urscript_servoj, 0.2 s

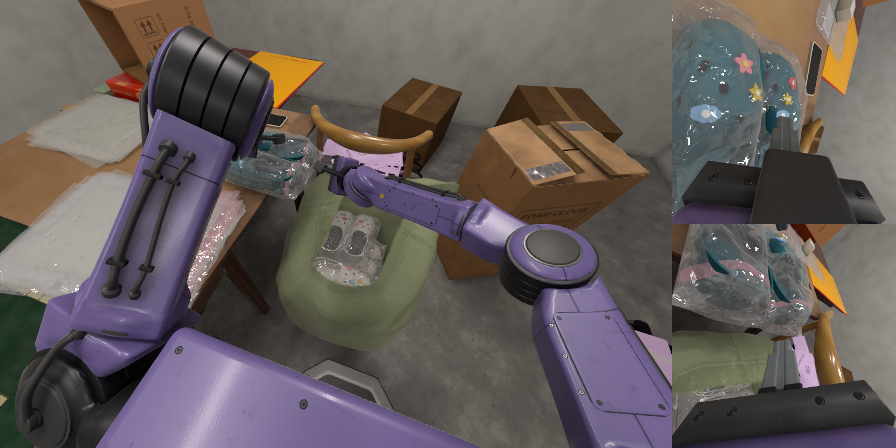R joints 89 -5 71 61 35 21 -2, 639 228 829, 60 67 -44, 61 -3 79, 0. L joints 131 -11 -33 98 137 -21 -25, 648 456 867, 72 31 -62, 66 -2 75, 0. Torso joints 614. Camera 118 24 1320, 56 19 -81, 32 -95 0
servoj([1.5482, -0.0904, 1.2412, 1.0706, 0.6071, 0.3673, -0.0402]) # right
rq_move(255) # right
servoj([2.2820, -0.1936, -0.5802, 1.7158, 2.3977, -0.3733, -0.4358]) # left
rq_move(255) # left
set_torso([0.614])

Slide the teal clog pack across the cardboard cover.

servoj([1.5513, -0.1033, 1.2338, 1.0523, 0.6283, 0.3597, -0.0476]) # right
servoj([2.3203, -0.1267, -0.5554, 1.7117, 2.3002, -0.3766, -0.4202]) # left
